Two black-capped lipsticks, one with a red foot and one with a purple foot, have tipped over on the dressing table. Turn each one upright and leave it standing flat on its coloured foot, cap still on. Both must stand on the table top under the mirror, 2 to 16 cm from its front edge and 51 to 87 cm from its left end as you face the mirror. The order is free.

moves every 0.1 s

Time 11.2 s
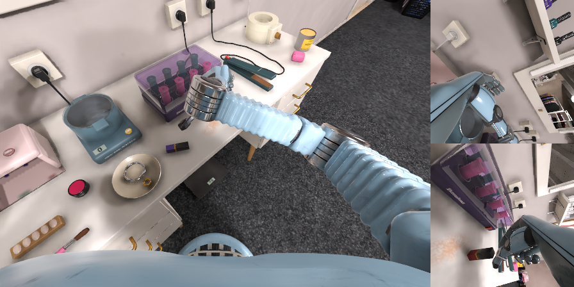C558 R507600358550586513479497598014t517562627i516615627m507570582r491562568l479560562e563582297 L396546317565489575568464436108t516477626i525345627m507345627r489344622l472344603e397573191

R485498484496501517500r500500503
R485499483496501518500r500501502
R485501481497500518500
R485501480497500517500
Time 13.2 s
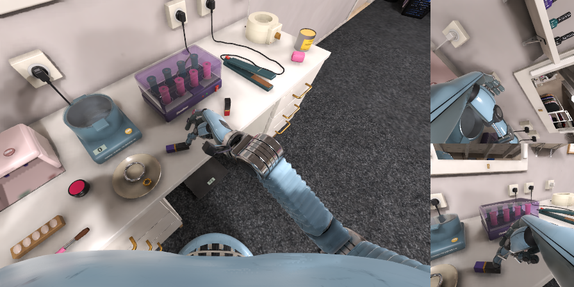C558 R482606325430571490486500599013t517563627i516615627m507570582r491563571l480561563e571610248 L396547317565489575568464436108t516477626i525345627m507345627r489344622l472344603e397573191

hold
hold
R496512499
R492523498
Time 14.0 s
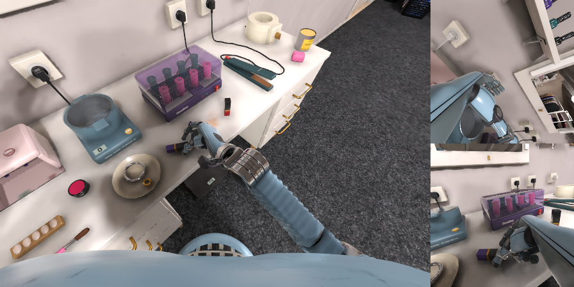C558 R477620325429569489485500599013t517563627i516615627m507570582r491563571l480561563e568612242 L396546317565489575568464436108t516477626i525345627m507345627r489344622l472344603e397573191

R498506499
hold
R500500500
hold
Rt500505499i500495500
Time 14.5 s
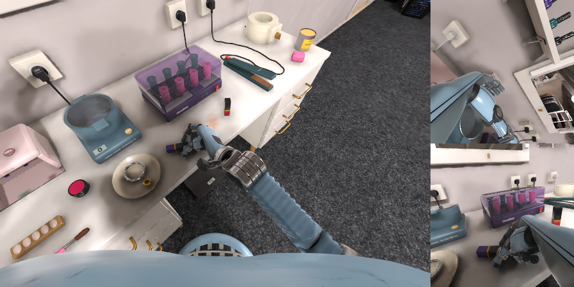C558 R476621325429569489485500599013t517563627i516615627m507570582r491563571l480561563e567612241 L396546317565489575568464436108t516477626i525345627m507345627r489344622l472344603e397573191

R500502502
R500504503t500505500i500495500
R500503502t499504501i500495500
Rt499504500i500495500
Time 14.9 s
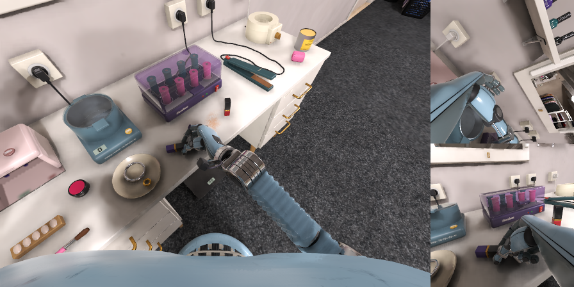C558 R476622326429569489485500599003t518569627i516608628m507569582r491563571l480561563e567612242 L396546317565489575568464436108t516477626i525345627m507345627r489344622l472344603e397573191

Rt499505499i500495500m499500500
Ri500495500
Rt499503501i500499500
Rt500501500i501496499m500499499r499500499l500500499
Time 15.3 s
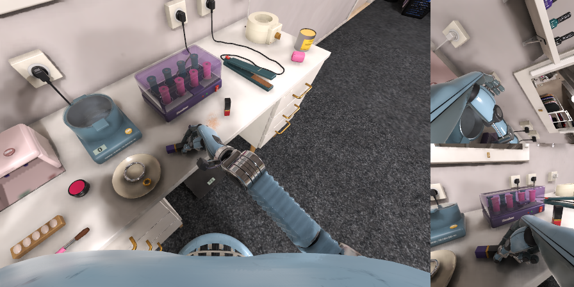C558 R476622326429570490485500599000t517573628i517607628m506569581r491563571l480561563e567612242 L396546317565489575568464436108t516477626i525345627m507345627r489344622l472344603e397573191

Rt499504499i501492498m501499496r499499496l501500497
Rt499502498m501499496l501500496
Rt499504499i501490498m501499496r500500496
R501497500t499508497m501499496r500500496l501500497
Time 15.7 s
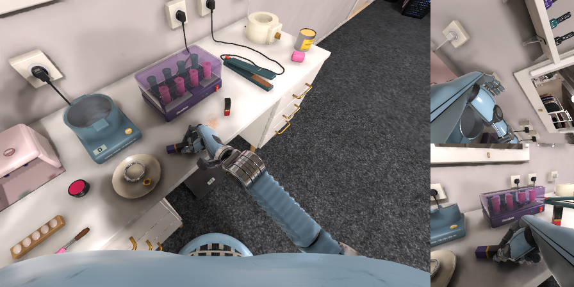C558 R476622326429570489485500599000t518571628i517603627m507568578r491562567l479561559e567612242 L396546317565489575568464436108t516477626i525345627m507345627r489344622l472344603e397573191

R501489500t499509496i501490498m500499496r500500496l501500497
R500481501501500497500t500507497i501494500m500499496r500500496l501500497
R499478502504499490500t500505498i501496500m500499496r500500496l500500497
R498478502506498485500t500506498i501494499m500499496r499500496l500500497
